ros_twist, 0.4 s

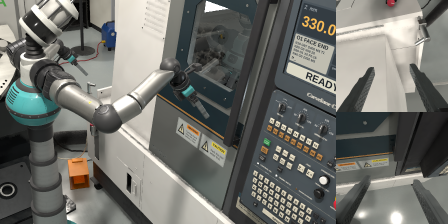R 425 -485 1282, 59 -14 -80, -23 -97 0, 80. L 473 525 1020, 62 -8 -78, 12 99 -1, 66. Camera -463 -1318 1965, 57 65 -50, 78 -62 8

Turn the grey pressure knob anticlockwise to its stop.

right_twist: {linear: {x: -0.013, y: 0.012, z: -0.008}, angular: {x: 0.01, y: 0.07, z: -0.04}}
right_gripper: {position: 0.080}
left_twist: {linear: {x: 0.000, y: 0.000, z: 0.000}, angular: {x: 0.00, y: 0.00, z: 0.00}}
left_gripper: {position: 0.066}
